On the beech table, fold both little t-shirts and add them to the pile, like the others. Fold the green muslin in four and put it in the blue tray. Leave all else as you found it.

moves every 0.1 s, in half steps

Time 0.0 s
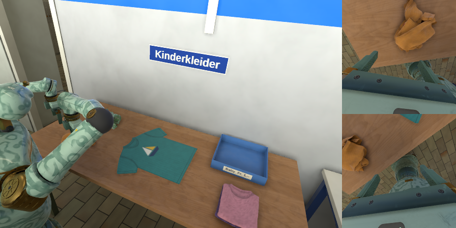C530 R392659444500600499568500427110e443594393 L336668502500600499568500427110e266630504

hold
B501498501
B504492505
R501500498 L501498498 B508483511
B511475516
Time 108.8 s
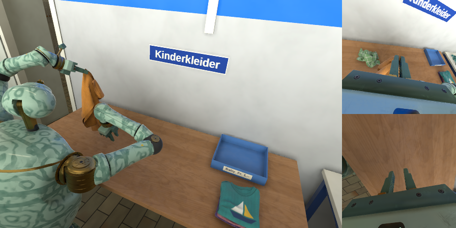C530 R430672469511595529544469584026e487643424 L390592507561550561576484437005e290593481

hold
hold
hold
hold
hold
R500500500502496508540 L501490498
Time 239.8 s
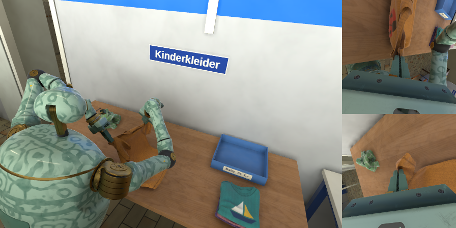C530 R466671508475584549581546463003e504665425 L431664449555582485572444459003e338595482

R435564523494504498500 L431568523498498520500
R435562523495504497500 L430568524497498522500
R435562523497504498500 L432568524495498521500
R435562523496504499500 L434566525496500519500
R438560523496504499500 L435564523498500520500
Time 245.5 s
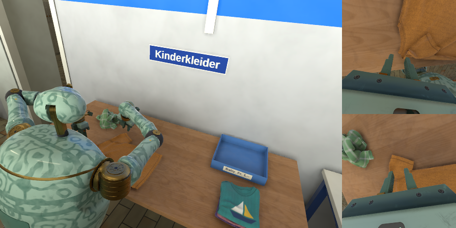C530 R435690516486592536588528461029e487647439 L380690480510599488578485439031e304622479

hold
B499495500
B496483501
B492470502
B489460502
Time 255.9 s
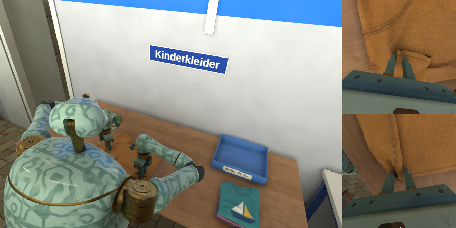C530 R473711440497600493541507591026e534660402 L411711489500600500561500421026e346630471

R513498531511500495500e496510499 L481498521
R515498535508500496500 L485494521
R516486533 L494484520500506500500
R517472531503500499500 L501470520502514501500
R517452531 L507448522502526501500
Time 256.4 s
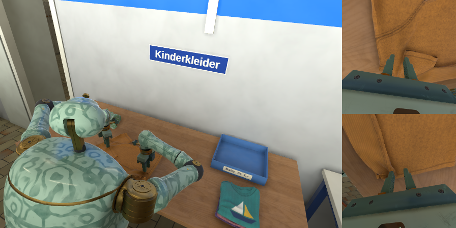C530 R477708449500600499541501591026e533659403 L408707495500600500557500418026e344629470

R517444529 L508436520500532500500
R510460517 L505456513500522500500
hold
R500498500
hold
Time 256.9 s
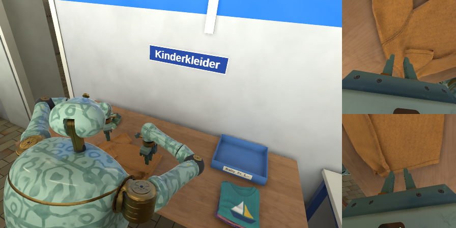C530 R479700453500600500541500591026e534654405 L410699498500600500543500410026e345627470

R500498500500500500510 L500498500500502500510
R503498509 L508498510500516500500
R509500518497500501500 L515500520497530501500
R513500524 L517500524497536501500
R511500522497500501500 L518500523497538501500
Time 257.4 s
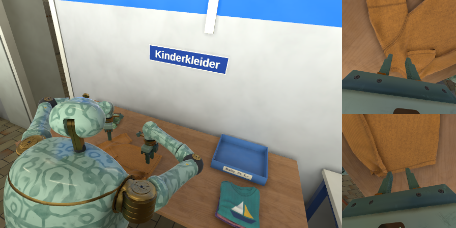C530 R481700456499600498541502591036e532653406 L412699502500600498526498403036e349628472

R510498521499500502500 L517498524497536501500
R510498521499500502500 L517500524497534501500
R510500521497500501500 L517500524499534502500
R510500521497500501500 L515500520499534502500
R511500520 L515500520500532500500
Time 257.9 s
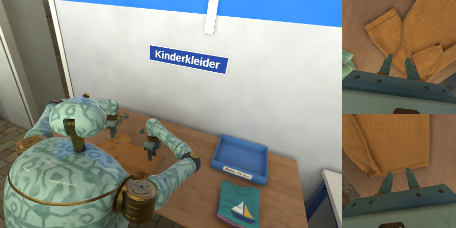C530 R483700462498600495541505591036e530653408 L417699508498600496493495400036e357631474

R509500518499500502500 L515500520498530499500
R507500517 L515500520497530501500
R507500517497500501500e487506508 L515500520499528502500
R509500518 L512502518500528500500
R507500517499500502500 L512500518500526500500
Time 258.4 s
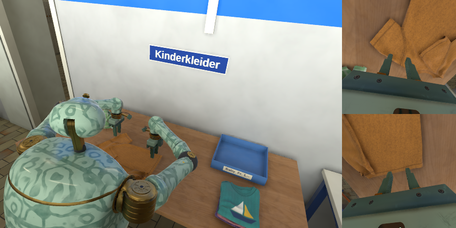C530 R486700468497600493541508591036e527654411 L421699514496600494466493406036e364634476

R507500515 L513500516500526500500
R507500515499500502500 L514502515500524500500
R507502515497500501500 L513502516499524502500
R507502515 L510502517499522502500
R507500515 L510502514498520499500
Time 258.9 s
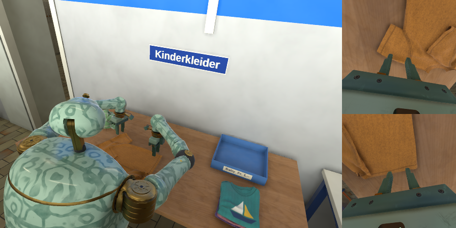C530 R488701472496600491540510591036e524654413 L424700518494600494447492416036e372637476

R505500513500502500500 L511500512500520500500
R506500512 L511500512500518500500
R506502512499500502500 L511502512500518500500
R505502511 L509504511500516500500
R503502509 L508504510499514502500
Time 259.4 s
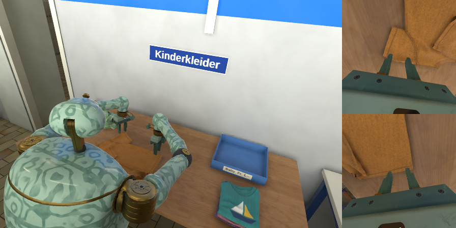C530 R489702476495599490541511591036e521653414 L427701522493600494432491428036e379639476

R503500509498500499500 L508502510500514500500
R506502509 L509502508500514500500
R504502508 L506504509500512500500
R503502507 L507504507500510500500
R503502507500500500500 L505504506500508500500
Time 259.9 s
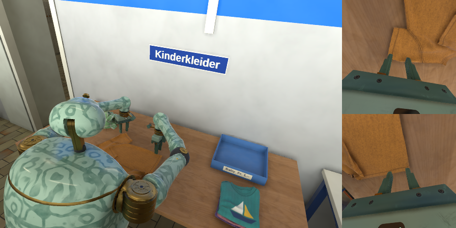C530 R491702478495599489541512591036e518653416 L429702525492599493424490436036e385641475

R503502507 L505502506500506500500
R503504507 L505502506500504500500
R502504504 L505504503500504500500
R502502504 L503506502
R502504504 L505506503502502501500
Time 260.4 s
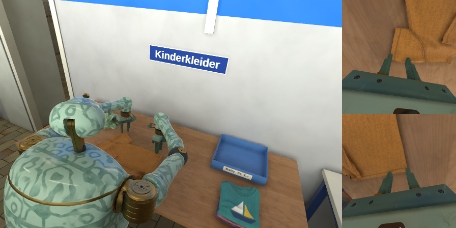C530 R491704480495599489541512591036e516653417 L430704527492599493421489440036e389642474

R502508504 L503510502
R502516501 L503516502
R501522503 L503522502
R501526503 L502526501
R500528500 L502526501
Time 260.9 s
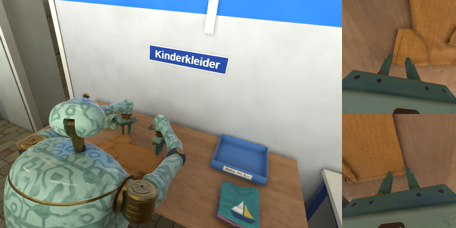C530 R492709481495599489541512591036e514656417 L431709528491599494421489440036e393645473

R500526500500500500500 L503526499
R500522500 L500520500
R500516500 L500516500
R500512500 L500512500
R500508500 L501508498
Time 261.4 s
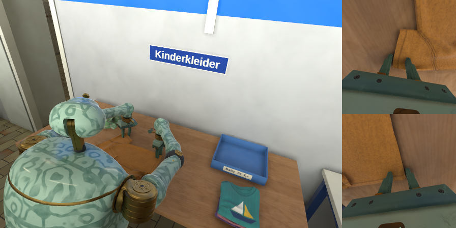C530 R492714481495599489541512590036e513659417 L431715528491599494421489440036e396648472

R498504499 L498504499
R498502499
hold
hold
R498502496499500502492 L497504498500500500492
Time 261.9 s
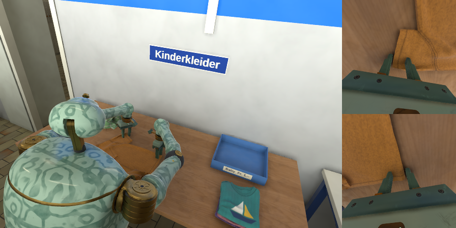C530 R492715481495599489541512591036e513659417 L431715528492599494420490440035e396648472

R496502492 L495504494
R495502489500500500492 L490504490499500502492
R495500489500500500492 L490504490499500502492e482494505
R498500492500500500492 Le491494503
R498500496500500500492 L493502495497500501492
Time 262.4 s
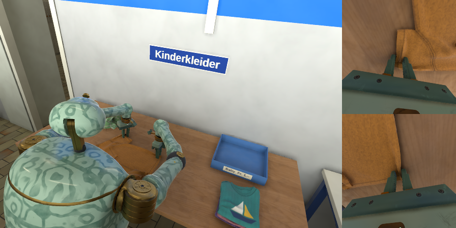C530 R491715480495599489541512591016e515660416 L430715527492600495421490440021e391647474

R498500499500500500493
R500500500500500500495 L498502499499500502495
R500500500500500500497 L498502499
R500500500500500500497 L498502499500500500497
hold
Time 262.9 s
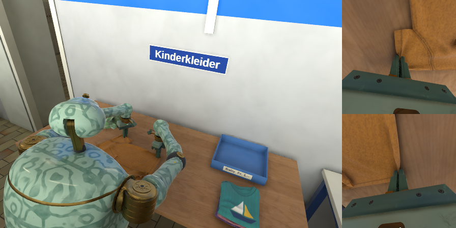C530 R491715479495599489541512591003e515660416 L430715526492599493421489440004e391647474

hold
R501494498 L499486497503494499500
R501490498503500499500 L498468496506488499497
R498486496504500498500 L496454492506484499500
R497482493505500496500 L494448484504482498500
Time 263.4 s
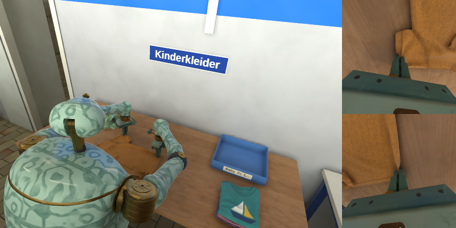C530 R491713479496599491541510591003e516659415 L429709526493600496425492434003e385643475

R497482493505500496500 L490446476504480498500
R496482492506500499500 L486444468504478498500
R494480488506500499500 L481444457504476498500
R493480483507500497500 L478446448502474497500e432454497
R492482480505500496500 L473452440503472495500e431454494
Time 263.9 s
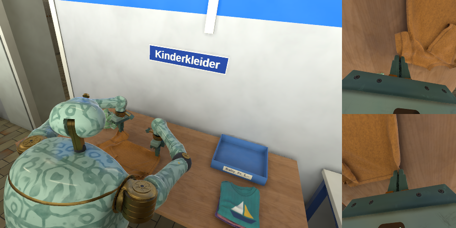C530 R490709477498600497541504591003e522658412 L426695516496600500441498420003e368632476

R489484480505500496500 L471456433503472495500
R490486479507500497500 L468466427502472497500
R490490476507500497500 L465476420502472497500
R490494476506500499500 L466488418503472495500
R489496478506500499500 L465500420503472495500
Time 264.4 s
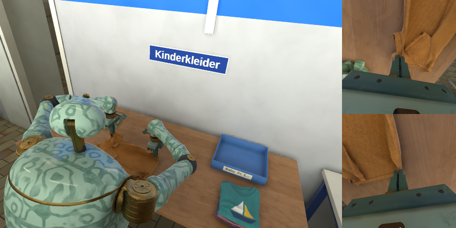C530 R487705471501600503541497591003e527658409 L417687497500600505464505407003e349625472

R489500478507500497500 L466512426502472497500
R490504479505500496500 L469520430502472497500
R491506482505500496500 L474530436502474494500
R491508484507500497500 L477538445502474494500
R495510487507500497500 L482544456503476495500
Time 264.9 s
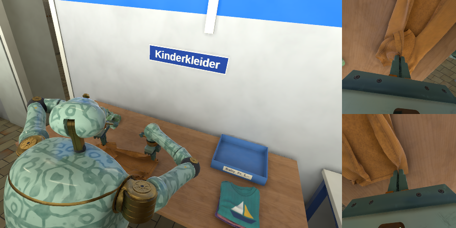C530 R485707466504600509541490591003e530659406 L410694479503600509489509401003e337626467

R498512489504500498500 L486546464503478495500
R497512493504500498500 L489546473502478494500
R496512495506500499500 L491546482502480494500
R498512496506500499500 L494542488501482496500
R499510497504500498500 L497536493502486497500
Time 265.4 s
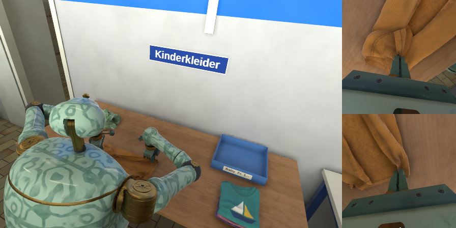C530 R484710464505599513540486590003e531662404 L407706472505599511508511401003e335633466

L499520497502492497500
L498506499
hold
R501500498
hold
hold
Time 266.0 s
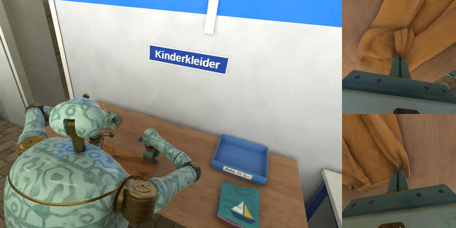C530 R484711464506599514540485590003e531663404 L407709472506599513512512401003e334634466

hold
R495498487 L499500497
R489498478
R491498482 L499500497
hold
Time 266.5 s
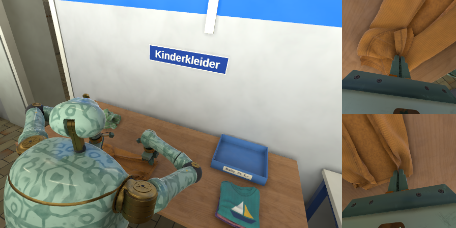C530 R483711460506599514540485590003e532663403 L407709472506599513512512401003e334634466

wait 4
R498498499
hold
hold
hold
R497498498497500501523 L499498497500500500523
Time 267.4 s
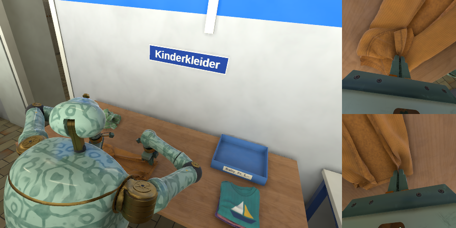C530 R482711461506599514540485590003e532663403 L407709472506599513512512401003e334634466

R496498495493500503500 L502498494
R495498489492500504500 L502498490e508492503
R494498484492500504500 L503498485499500502500
R490498476489500505500 L502498477496500502500
R486498471489500505500 L502500470491498503500
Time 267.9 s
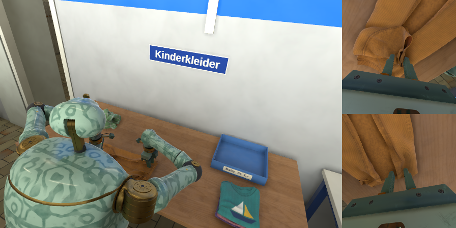C530 R481710457503600506541493591026e532661404 L407709468505599511512511401026e336633467

R486498468489500505500e502500497 L503500468488500506500
R487494466489502505500e503498495 L506496470487502508500
R491480472494508505500 L511482481489506505500
R494462477498516503500 L515462493493514503500
R498440482501526503500 L515438503496524502500
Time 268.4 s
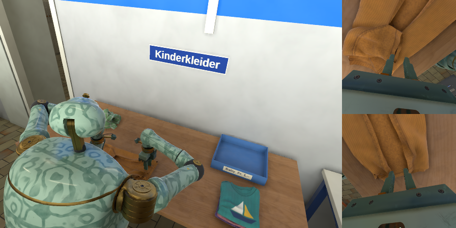C530 R478706450499600500546501589026e534658403 L410705463501600502507502400026e340630469

R501428484502530504500 L517426507496528502500
R502450490502520504500 L511448505497520501500
R502480497501508503500
hold
L500500500
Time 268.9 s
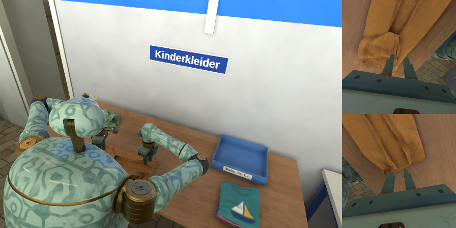C530 R478696448497600502559501581026e538650402 L412695464501600500492500400026e341624468

R499500494500502500524 L504498501502502501520
R499496484499514502500 L517494514501514503500
R498492474499528504500 L532490532498528503500
R500492468499534504500 L541488538498536503500
R498492467499534504500 L545488534498538503500
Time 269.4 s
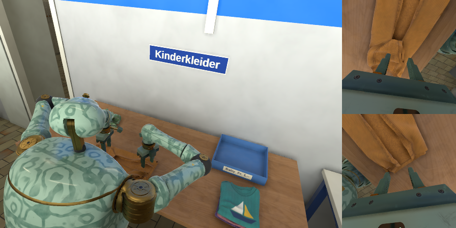C530 R478695443495600502572502569050e540647400 L418693470498600499475498403046e348624471

R497494469499534504500e515494486 L546490529499536502500
R498494472498534506500e512496486 L545492526499536502500
R497496476497534505500 L546494525499536502500
R498496479499532504500 L547494520499536502500
R497498483499534504500 L547496516499536502500
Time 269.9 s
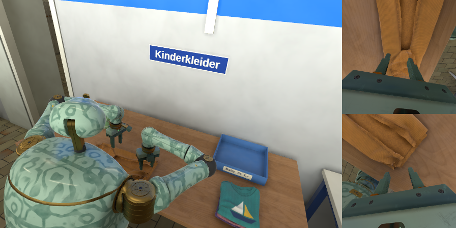C530 R478694436492600503590506543050e544645396 L430691477495600497443495418046e362625475

R498498489499534504500 L548498511499536502500
R499498494499534504500 L550500508499536502500
R498498496498534506500 L553500505499536502500
R497502498498534506500 L558500501499536502500
R497504498499532504500 L562504499498536503500
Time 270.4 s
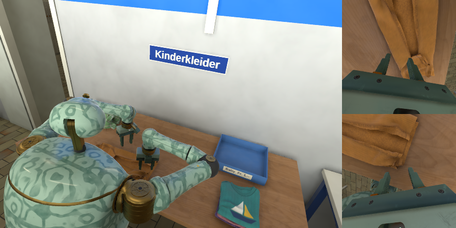C530 R477694435489599505599510511050e546643394 L445691479492600497419492442046e378628476

R497504498499532504500 L566506497499536502500
R496504499499534504500 L566506492499536502500
R494504498499534504500e501504498 L565508491499536502500
R496506499499534504500 L562508487499536502500
R496508499499534504500 L557510484499536502500
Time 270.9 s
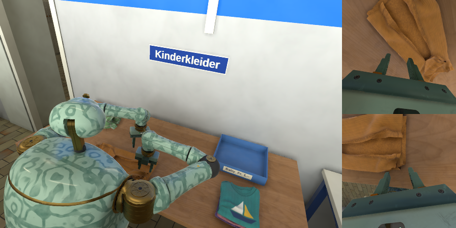C530 R476695434488599508598513483050e546643394 L461693478488599498405488470046e397633472

R494508501499532504500 L554510482499536502500
R493508500501520503500 L548510480499536502500
R493510500 L548510477500536500500
R494512498 L545514473500536500500
R494512501 L544514472499536502500
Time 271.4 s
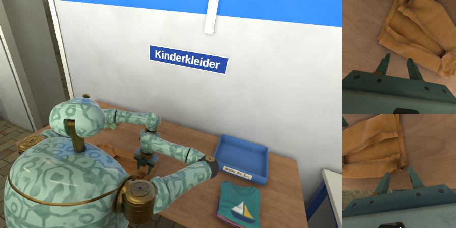C530 R475698435487599510592515464050e546644394 L476697472486599500401486507046e412638466

R494514501 L541518472498536503500
R494514501 L535518473499534502500
R497514501 L528522478500528500500
R497516501 L518524481500520500500
R496526502 L510532485500510500500
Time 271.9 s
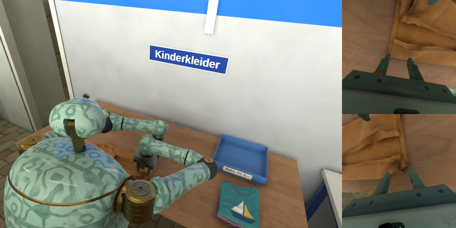C530 R474703435487599510592515465050e545647395 L485703466484599503408484535046e422644459

R498534503 L504536491
R499540504 L501540491
R501542503 L500540493
R500536500 L499536494
R498526499 L499526497
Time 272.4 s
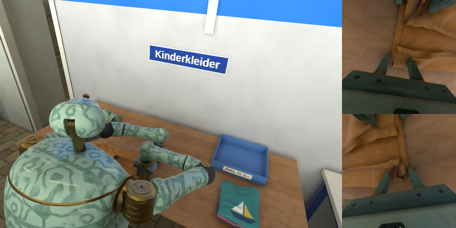C530 R474713436487599510592515465050e544654394 L486713464484599503408484536046e423650457

R498512499500500500500 L498512499
L500508500
hold
hold
hold
R492506502499500502492 L492508502499500502492
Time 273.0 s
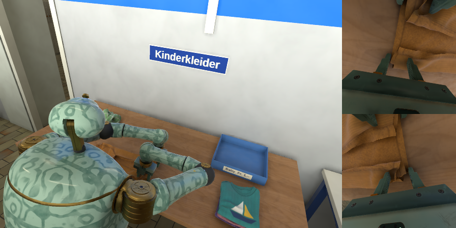C530 R474714436488599510592515465050e543655394 L486714464485599503408485536045e422651457

R485506504 L485508504
R481504506499500502492 L480506508501500503492
R480506508e487514508 L477506508
R487504505502500501492 L483504507501500503492
R493504503
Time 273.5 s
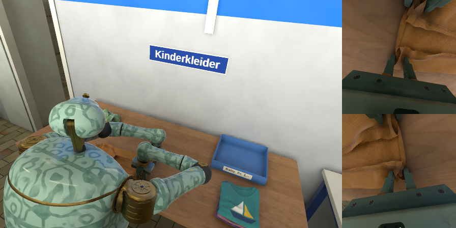C530 R470714437488599509592515465027e541656397 L483714465486599503408485536023e419651460

R497502501502500501492 L496504502501500503492
hold
R500502500500500500492 L497504501499500502493
hold
R500504500500500500495 L497504501500500500497
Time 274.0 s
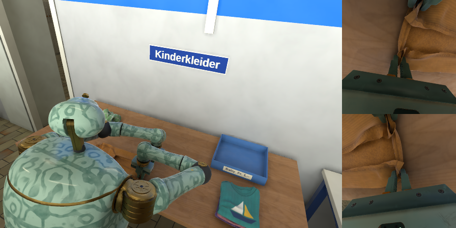C530 R470714438487599510592515465012e541656397 L482714465485599503408484536008e419651460

hold
R501502498500500500497
hold
L500504500499500502497
hold
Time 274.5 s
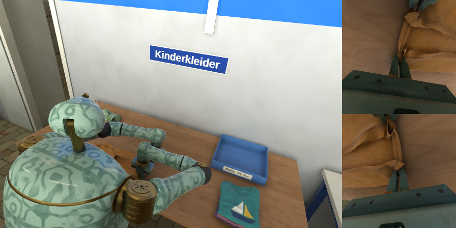C530 R470715438487599510592516465006e541657397 L482714465484599503408484536005e419651460

hold
R497482501498500499500 L497484501499500497500
R494462501498500496500 L492462502e482472519
R489448502496500495500 L487448505498498496500e477462523
R483442503496500495500 L482444505496498495500
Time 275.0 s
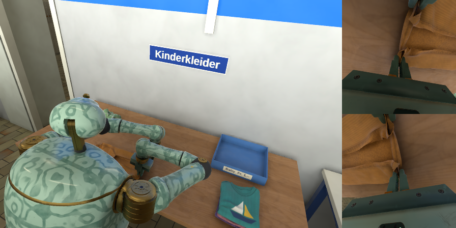C530 R469708438489599509593514465006e540651400 L481708466486599503408486536005e416646463

R478440507497500493500 L477438508497500493500
R470438508497500493500 L470436511497500493500
R461434514496500492500 L460434516496500492500
R452432520494502491500 L450430519494500491500
R442430523494502488500 L441426522494500491500
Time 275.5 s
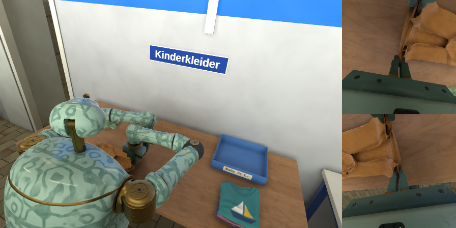C530 R461692441495600506593507464006e529634411 L473693469493600500407493536005e403637471

R441430522495500489500e423434541 L440430524494500491500
R462456513497500493500 L460454516495500494500
R488486504
R501500498 L500498500
hold
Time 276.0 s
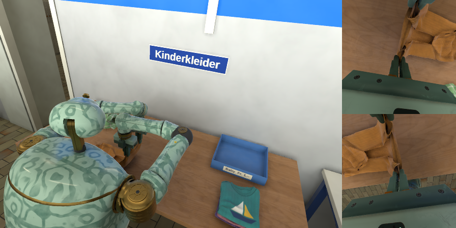C530 R452681445501600503593500464006e519624416 L463681472498600496407500537005e392632474

hold
hold
B500502500
L501500498 B499509500
L498500499501500498500 B499521500
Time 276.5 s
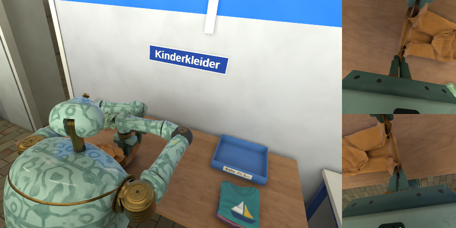C530 R451681445501600503593500464006e517625417 L462681473498600496407499536005e391632474

B498533501
B497542501
B497548501
B497552501
B497555501
